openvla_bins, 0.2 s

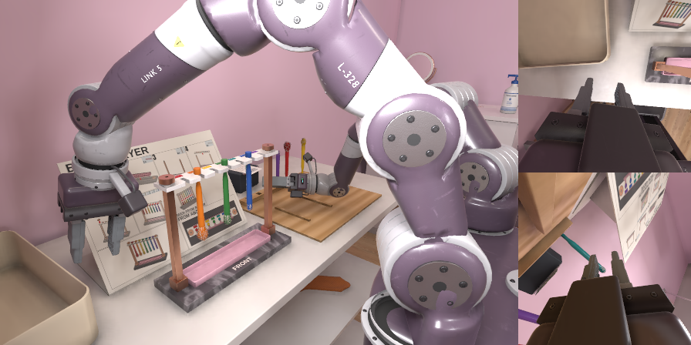R 21 29 1033, -100 -4 0, 0 -15 -99, 26. L -251 116 509, -25 88 40, 77 -7 64, 42. Base. Camera 486, -1 -94 -35

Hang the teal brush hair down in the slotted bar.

118 130 152 182 117 120 71 128 128 128 128 128 128 114 128 128 128
